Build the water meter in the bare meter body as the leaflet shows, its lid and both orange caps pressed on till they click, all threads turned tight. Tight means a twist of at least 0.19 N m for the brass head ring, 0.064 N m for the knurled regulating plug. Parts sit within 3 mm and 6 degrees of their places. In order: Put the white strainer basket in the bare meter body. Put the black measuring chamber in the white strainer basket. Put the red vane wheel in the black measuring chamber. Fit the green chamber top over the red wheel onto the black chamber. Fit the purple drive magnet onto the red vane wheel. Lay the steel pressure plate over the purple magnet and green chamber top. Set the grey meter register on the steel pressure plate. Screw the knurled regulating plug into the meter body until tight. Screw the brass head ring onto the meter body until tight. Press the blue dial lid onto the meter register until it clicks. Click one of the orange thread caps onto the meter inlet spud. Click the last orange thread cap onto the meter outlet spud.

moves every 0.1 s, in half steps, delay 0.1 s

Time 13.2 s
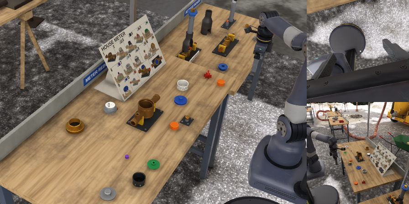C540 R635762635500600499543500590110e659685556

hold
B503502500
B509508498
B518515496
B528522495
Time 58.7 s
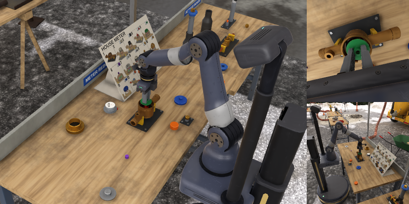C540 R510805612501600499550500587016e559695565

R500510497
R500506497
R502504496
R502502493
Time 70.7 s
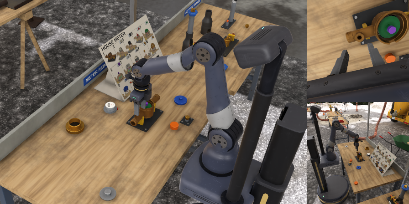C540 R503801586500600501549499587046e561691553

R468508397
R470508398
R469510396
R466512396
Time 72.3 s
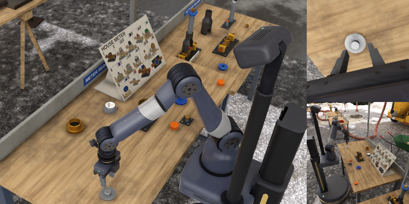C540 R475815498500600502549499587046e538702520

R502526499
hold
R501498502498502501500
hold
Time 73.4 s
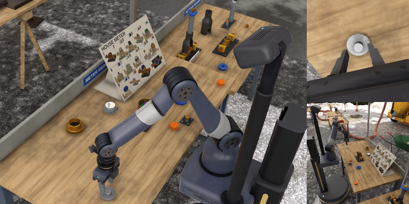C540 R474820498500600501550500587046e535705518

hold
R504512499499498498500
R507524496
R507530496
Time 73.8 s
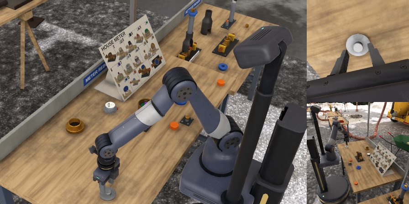C540 R475822497501600500549500587046e535705518

R506530498
R503528500
R501522502
R501512502
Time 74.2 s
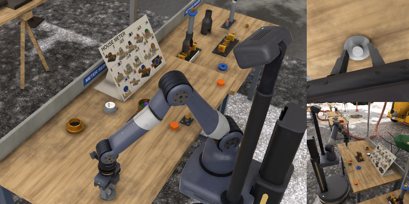C540 R476828497501600500549500587046e532708517

hold
hold
R501500502500500500460
R501500502500500500460
R501500502500500500460
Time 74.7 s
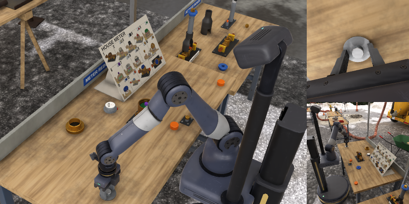C540 R476829497501600500549499587044e531709516

R501500502500500500464
hold
hold
hold
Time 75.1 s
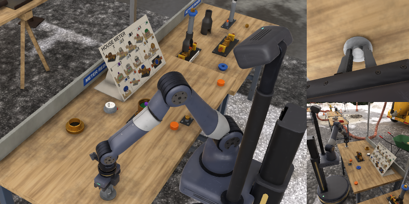C540 R476829497501600500549499587025e531709516

hold
R503476500
R501450502
R505424509
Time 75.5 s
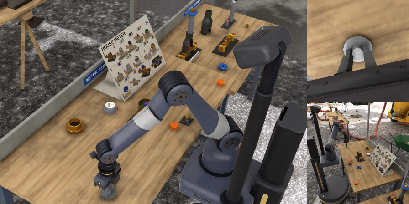C540 R476826497501600500549499587025e532708517

R508410522
R519426552
R526452582
R530474597
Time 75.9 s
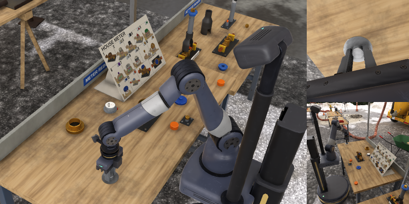C540 R478810505501600500549500587025e541700522

R532482603
R534486601
R532484603
R531484601
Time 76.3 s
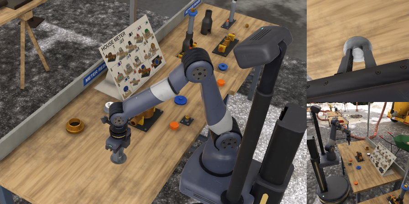C540 R485806527501600500549500587025e549694532

R533484600
R532484603
R531484601
R531486601
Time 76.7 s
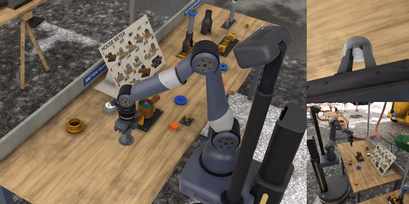C540 R491803549501600499549500587025e556691540

R532486603
R534486601
R532488603
R530490602
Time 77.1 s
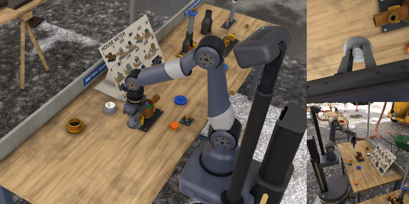C540 R498800571501600499549500587025e561690546

R531492601
R531492601
R531494604
R532496603
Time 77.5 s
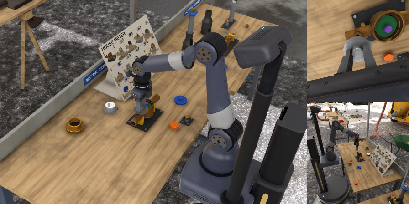C540 R505798593501600499549501587025e562691553

R530500594502500499500
R519516562
R510528531
R503522510
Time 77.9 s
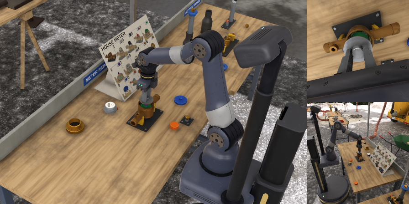C540 R510801610501600499549500587025e561693562

hold
R500498500
hold
R500500500
R499510498
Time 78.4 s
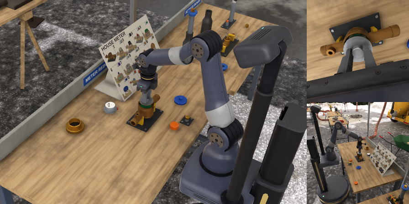C540 R510803611501600500549500587025e560694563

R500518497
R502518499
R502514499
R500514500
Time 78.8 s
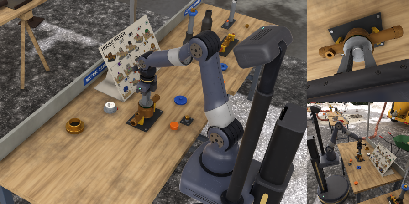C540 R510806610501600500549500587025e558695565

R500512500
R502506499
hold
hold
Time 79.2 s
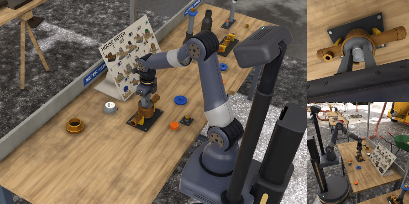C540 R510809610501600500549500587025e557696566

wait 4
R500500500
hold
hold
R500500500500500500510
R500500500500500500509
R502500499
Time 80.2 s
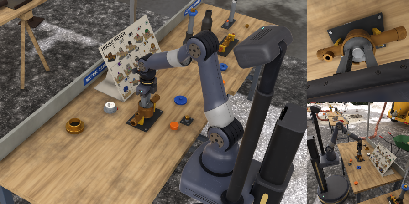C540 R510809610501600500549500587033e557696566

hold
R502500499
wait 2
R500476500
R491456502500496500500
R456464513500484500500
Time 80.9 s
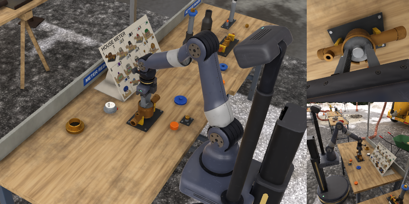C540 R510807610501600500549500587034e558695565

R419486525500472500537
R400502530500466500500
R398510530500464500500
R399516528501466502500
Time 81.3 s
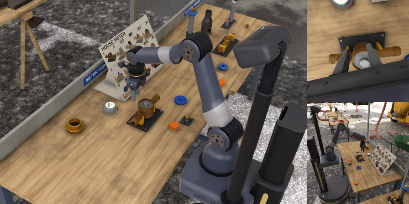C540 R494802615501600500532500595044e550700568

R400522530500466503500
R409534528500468503500
R422548525501474502500
R455550514501484502500
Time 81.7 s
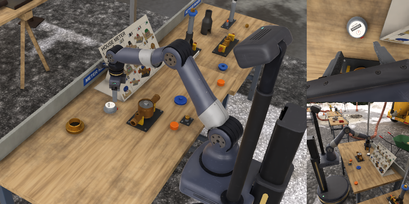C540 R472808622501600500507500600071e535714576

R484546505
R500526500
hold
hold
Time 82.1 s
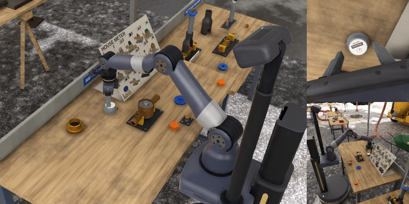C540 R466818623500600500499500600071e529722579

hold
hold
R504512499
R509528498
R507536499
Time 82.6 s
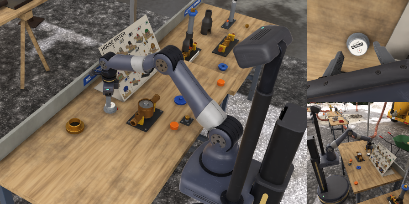C540 R466819623500600500500500600071e529722579

R506534501
R503530500
R503524500
R502514499
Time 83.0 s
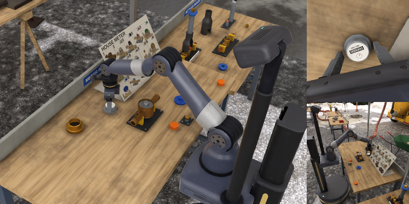C540 R467826623500600500500500600071e527725580

hold
hold
R503498500500500500493
hold
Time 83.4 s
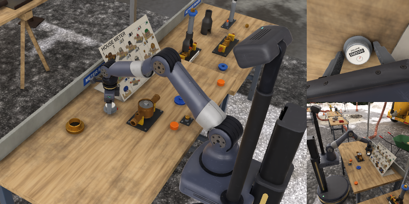C540 R467828623500600500500500600071e527726581

R502498499500500500493
R502498499
R502498499500500500493
hold
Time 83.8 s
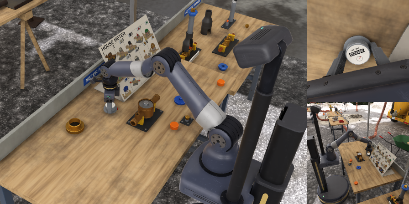C540 R467828623500600500500500600059e527726581

R501498502500500500493
hold
hold
R502498499
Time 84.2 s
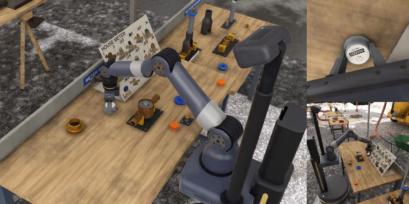C540 R467828623501600500500500600050e527726581

R502498499500500500493
R502498499500500500504
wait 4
R502474499
R504448499
R509420498500502500500
R521406494500506500500
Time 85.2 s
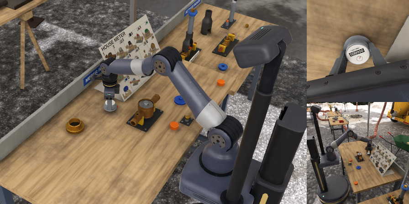C540 R467823623500600500500500600050e528723580

R547410485500518500500
R573430479500528500500
R586450476500534500500
R594460472499538498500
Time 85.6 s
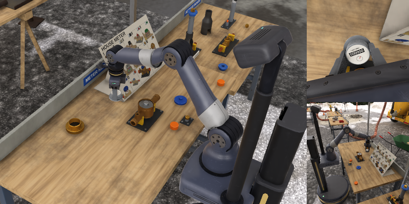C540 R477805621500600500512500599050e538710574

R595468471499538498500
R595474471500538500500
R594482472500536500500
R585492474499534498500
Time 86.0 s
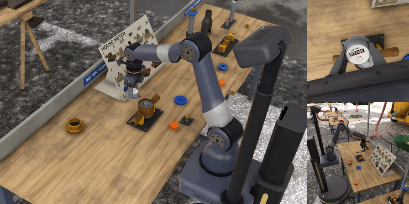C540 R497798614500600500540500592050e554698566

R559512483499524498500
R531526490500512500500
R513520497
R504506499
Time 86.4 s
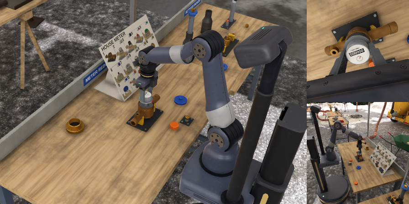C540 R510800610500600500556500583050e561693562

hold
hold
R500506500
R500514500
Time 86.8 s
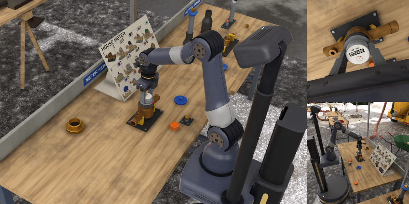C540 R510801610500600500556500583050e561693562

R500516500
R500514500
R500510500
R500510500502500499500
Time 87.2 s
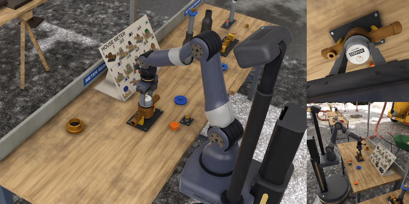C540 R510804610500600500556500583050e560694564

R502510499
R502510499
hold
hold
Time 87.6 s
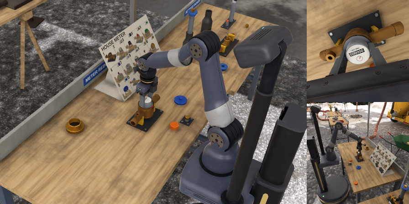C540 R510807610501600501556499583050e558695564

hold
R501500502500500500513
hold
hold
R502500499
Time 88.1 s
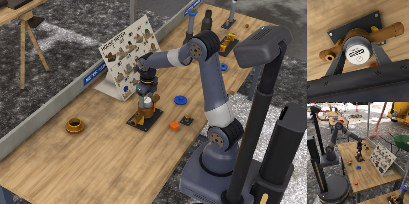C540 R510807610501600500556499583063e558695565

hold
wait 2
R503476500
R506454501500496500500
R522452498500484500500
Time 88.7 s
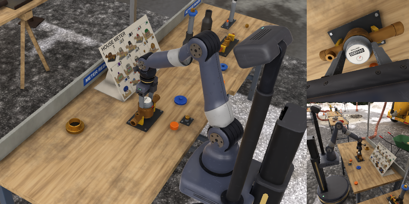C540 R510805610501600501556499583063e559695564

R537466495500472500493
R546482496500466500500
R546496496500464500500
R544504497500464500493
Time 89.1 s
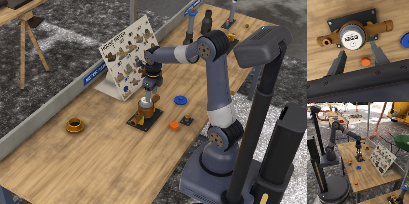C540 R517797610501600501540499592056e566691559

R544506497500464500500
R546508499499464498493
R547510498499464498500
R546514496500464500500
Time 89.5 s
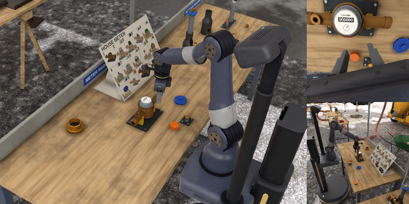C540 R527799609500600500513500599042e571689557

R546514496502464499500
R544514497502464499500
R546516499500464500500
R547516498500464500500
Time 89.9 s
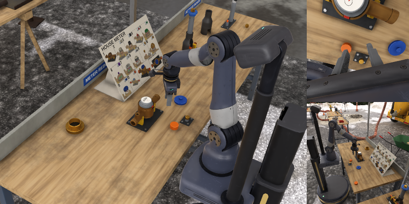C540 R536802609500600501486499599042e574688556

R546516496500464500500
R544514497500464500500
R544514497502464499500
R546516499502464499500
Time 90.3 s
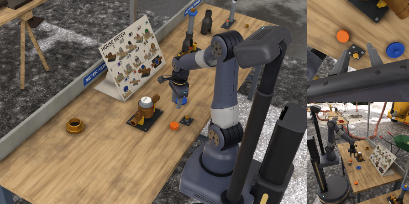C540 R546805608500600500459500591042e577688555

R547518498499464498500
R544524497499464498500
R539532497502468499500
R524540498502480499500
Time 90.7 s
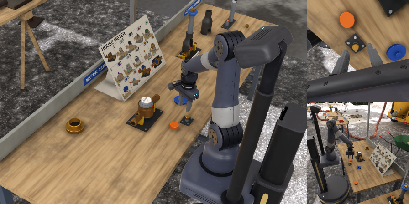C540 R556810608500600500436500577042e580688556

R511542501500492500500
R503526500
hold
hold
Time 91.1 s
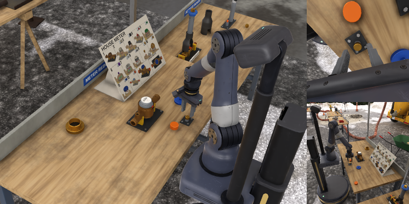C540 R560818607500600500429500570042e578689562

R500500500
R500502500
R504516502
R505532503499498498500
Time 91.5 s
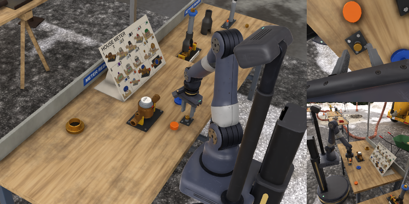C540 R560818607500600500429500571042e578689562

R504536502
R501530502
R500518500
hold
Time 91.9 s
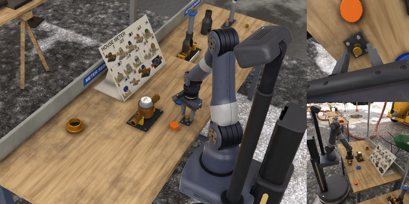C540 R560825608501600500428501570042e575692569

R502500499
R502500499500500500460
R500500500500500500460
R500498500500500500460
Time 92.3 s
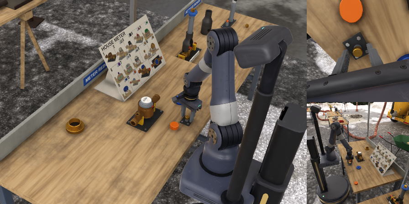C540 R560826608501600500428501570040e575693570

hold
hold
hold
hold
